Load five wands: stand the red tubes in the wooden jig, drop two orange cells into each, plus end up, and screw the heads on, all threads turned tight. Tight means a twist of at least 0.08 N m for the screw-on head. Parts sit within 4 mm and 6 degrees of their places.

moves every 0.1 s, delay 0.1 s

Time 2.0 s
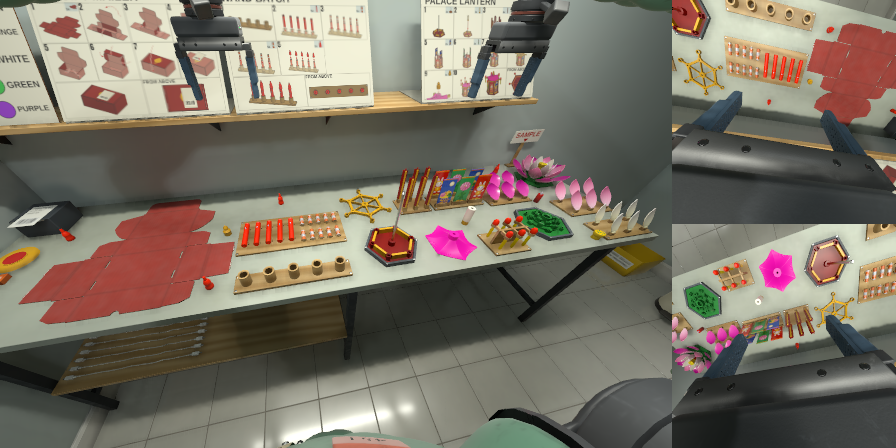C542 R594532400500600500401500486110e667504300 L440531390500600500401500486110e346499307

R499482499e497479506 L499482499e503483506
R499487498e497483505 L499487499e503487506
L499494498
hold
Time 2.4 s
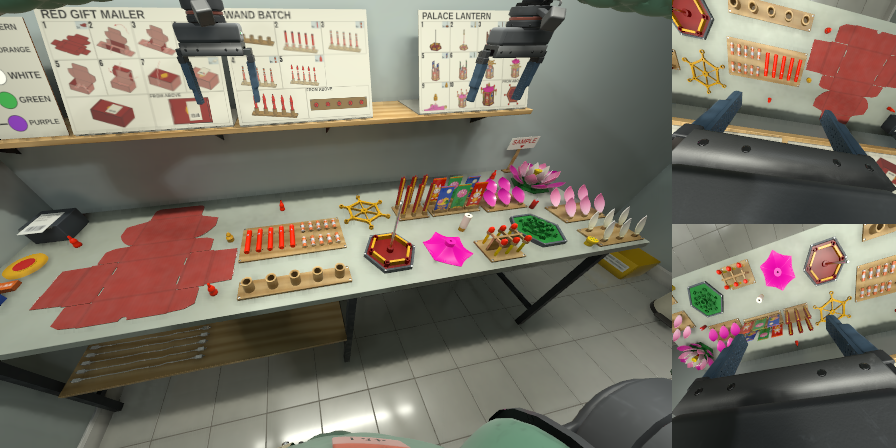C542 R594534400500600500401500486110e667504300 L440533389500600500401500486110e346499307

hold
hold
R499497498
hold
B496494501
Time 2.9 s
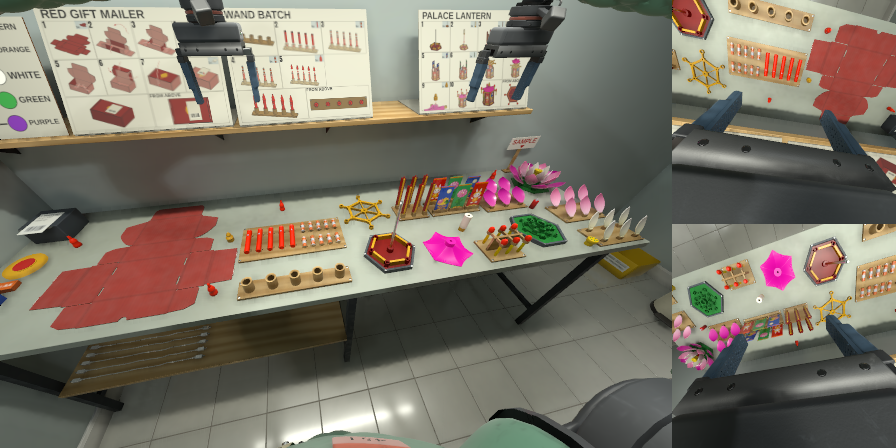C542 R594534400500600500401500486110e667503299 L440532389500600500401500486110e346498307

B489483503
B482472505
B476462506
B472456506
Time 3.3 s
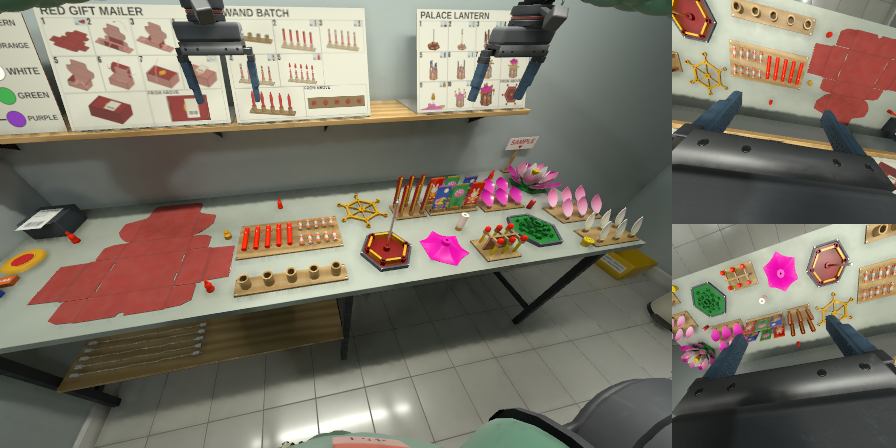C542 R595534400501600500401500486110e670503298 L441533389500600500401500486110e348498306

B471455506
B473459506
B479467505
B485477503
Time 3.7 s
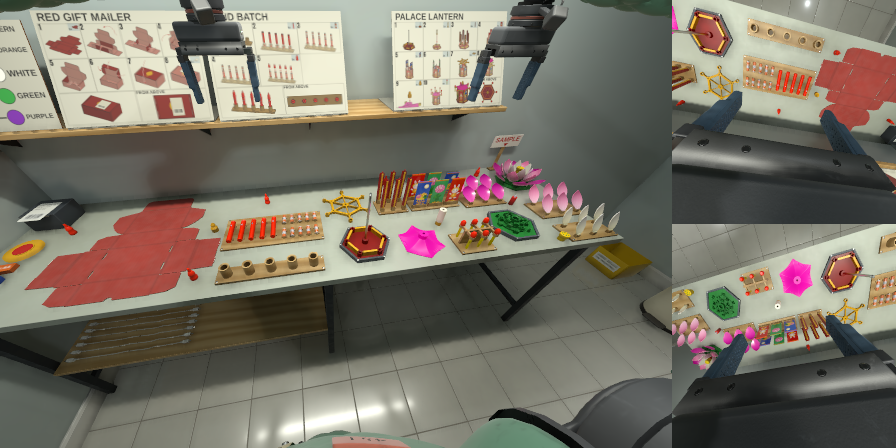C542 R594534400499600500401499486110e666503300 L440532389499600500401499486110e344498308

B493489501
hold
hold
hold
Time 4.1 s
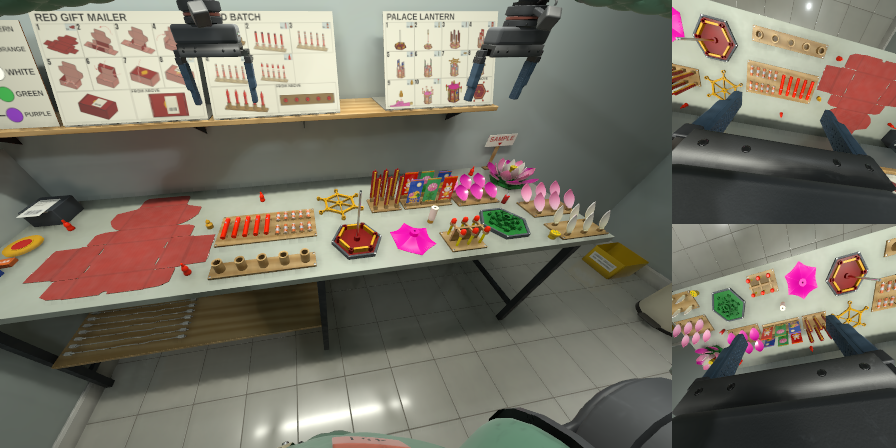C542 R593534401500600500401500486110e666502301 L439533390500600500401500486110e344499307

hold
R497505495504498503460 L508500493499495495460
R487514495509495506460 L510505491498490488460
R476527493516491511460 L511507490497487484460
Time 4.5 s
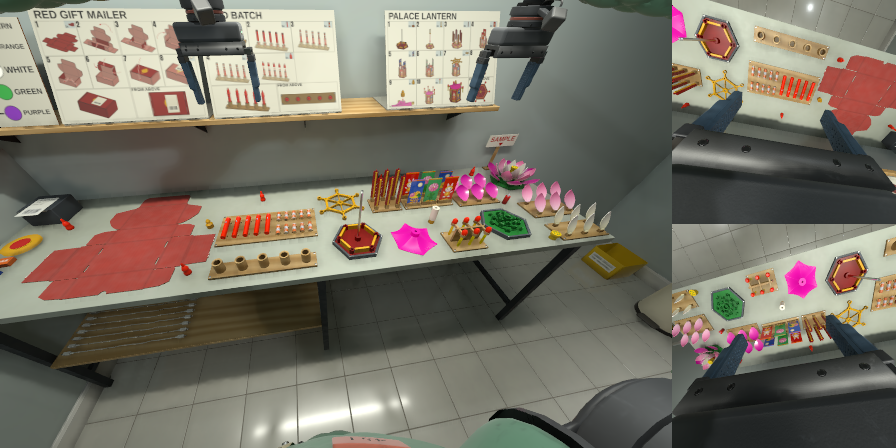C542 R593535400498600502401499485110e668505298 L441533389503600499401502483104e345499307

R467537490522488515460e524542481 L512505489495485483460
R463544488527486517465e527549474 L515503487493483482462
R461546487531485517500 L518500487492482480500
R461546486532486516500 L518497487491480479500e486520494
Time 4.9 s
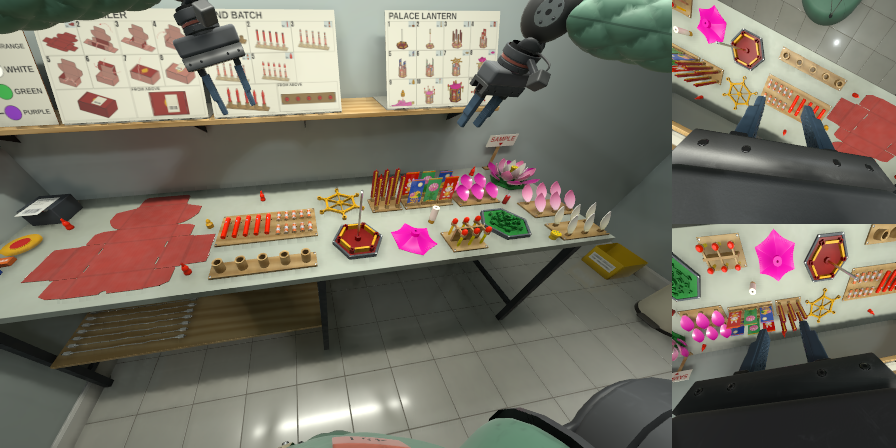C542 R581551397478593529406488467036e679521289 L447535384527596495411523461040e339506304

R461545486533487515500 L517495488489478478500e486519492
R464539486531489512500 L515492489487478478500e486518491
R469532487528492510500 L512491491486480480500
R474527489523493508500 L510487493484479479500
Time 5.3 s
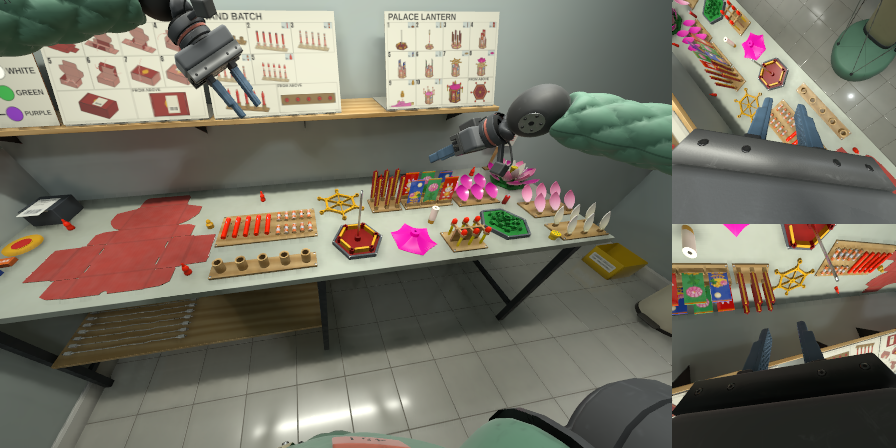C542 R565569393453565560417491445037e686543277 L455534380556583494437538433032e332513300

R480521490518495506500 L510484495481475476500
R488512493511497504500 L508480497478473475500e485518485
R495504496 L504479498475473474500e485517483
L498477502472473473500e484518481
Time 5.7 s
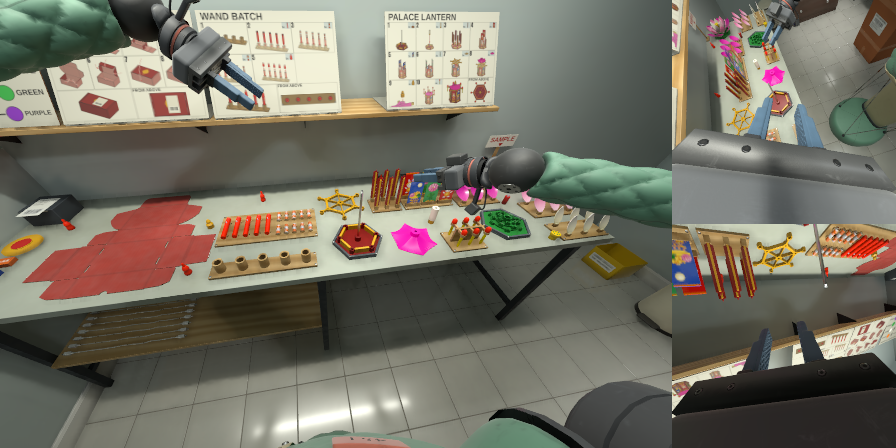C542 R557579389444543571421500438037e688550273 L460528378581559499478529407032e325520293

L493477506470473473500e485515480
L487478510468472471500e485515478
L481482512467474471500e486515478
L474486515465474470500e487511476
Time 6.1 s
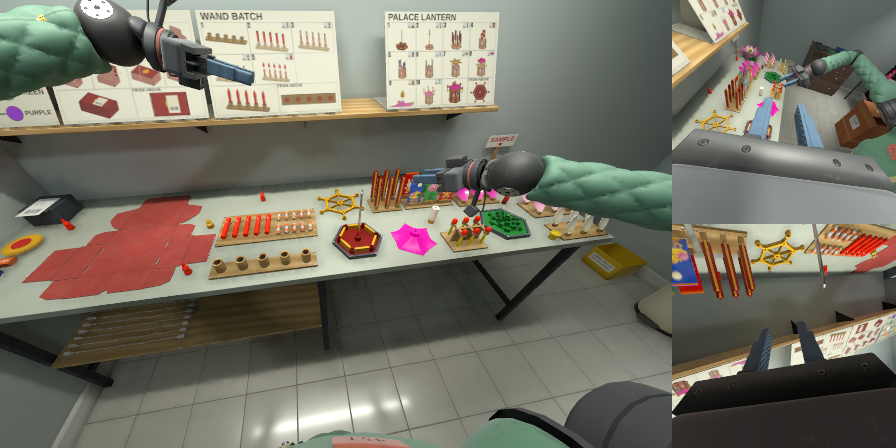C542 R557579389444542571422500438037e688550273 L458519381595527516521486403032e318526283

L470490516464475470500e488509476
L465496516464475470500
L460503516463476470500
L457510515464477469500
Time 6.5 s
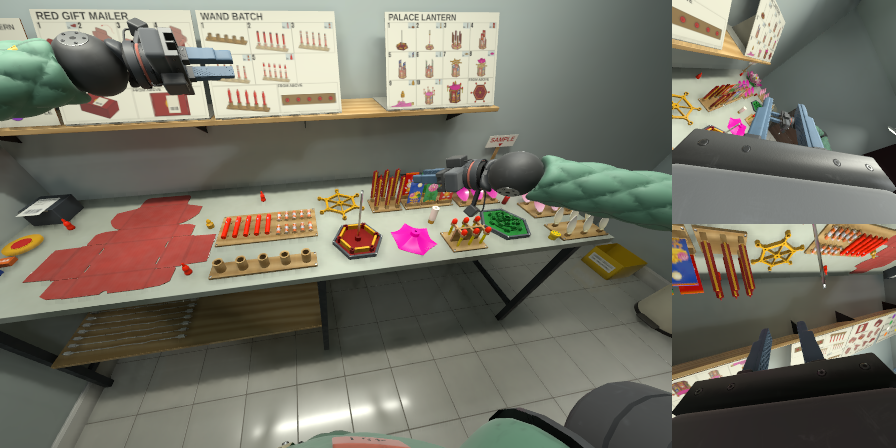C542 R557579389444542571422500438037e688550273 L445515389589502545532428439032e312529271

L456516513465477469500
L454524510465477470500
L454529505465478470500
L455535500466478470500
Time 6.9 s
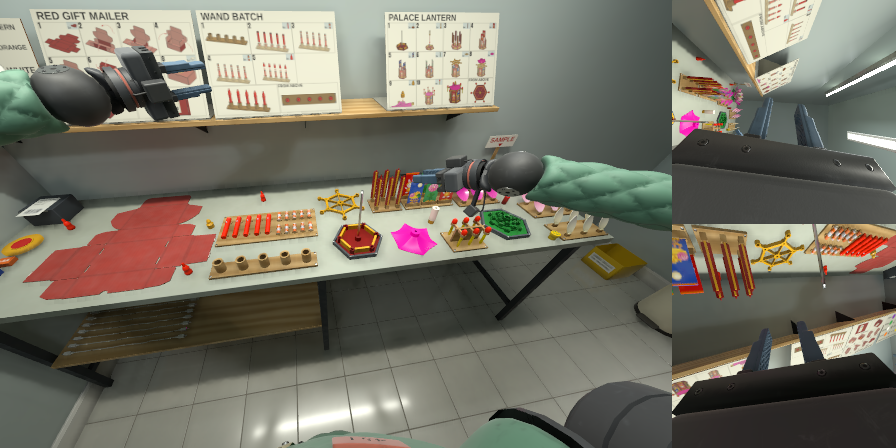C542 R557579390444542571422500438037e689550273 L427522395568498573503400494032e308527258

L457540496467478472500
L460544491468478473500e496502481
L463546486469478474500e494514483
L466549481470479475500e494520484
